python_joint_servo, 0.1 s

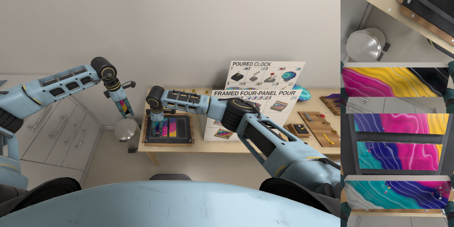R joints 64 4 -87 77 66 -83 -109, 428 73 73, -1 6 -100, -100 -4 1, 112, tips 19 -66 131, 19 67 130, -19 66 130, -19 -65 130. L joints 78 54 -86 102 -98 86 -104, 479 241 165, 0 0 -100, -88 -48 0, 112, tips 18 65 131, 19 -68 129, -19 -68 130, -19 65 131. Torso joints 761. Base. Head 0 57. Camera 124 2 647, 54 0 -84, 0 -100 0
right.servo_j([1.112, 0.062, -1.510, 1.343, 1.145, -1.441, -1.896])
right.gripper.move(0.112)
right.move_thumb(0.019, -0.066, 0.131)
right.move_index(0.019, 0.067, 0.130)
right.move_middle(-0.019, 0.066, 0.130)
right.move_ring(-0.019, -0.065, 0.130)
left.servo_j([1.357, 0.951, -1.493, 1.772, -1.715, 1.499, -1.816])
left.gripper.move(0.112)
left.move_thumb(0.018, 0.065, 0.131)
left.move_index(0.019, -0.068, 0.129)
left.move_middle(-0.019, -0.068, 0.130)
left.move_ring(-0.019, 0.065, 0.131)
torso.move(0.761)
base.move(0.000, 0.000, 0.000)
head.move(0.001, 1.001)

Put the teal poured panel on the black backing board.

right.servo_j([1.070, -0.007, -1.535, 1.251, 1.104, -1.379, -1.881])
right.gripper.move(0.102)
right.move_thumb(0.019, -0.057, 0.134)
right.move_index(0.019, 0.054, 0.134)
right.move_middle(-0.019, 0.037, 0.135)
right.move_ring(-0.019, -0.037, 0.135)
left.servo_j([1.358, 0.951, -1.492, 1.774, -1.715, 1.499, -1.815])
left.gripper.move(0.102)
left.move_thumb(0.018, 0.052, 0.134)
left.move_index(0.019, -0.047, 0.135)
left.move_middle(-0.019, -0.047, 0.135)
left.move_ring(-0.019, 0.049, 0.135)
head.move(0.004, 1.000)
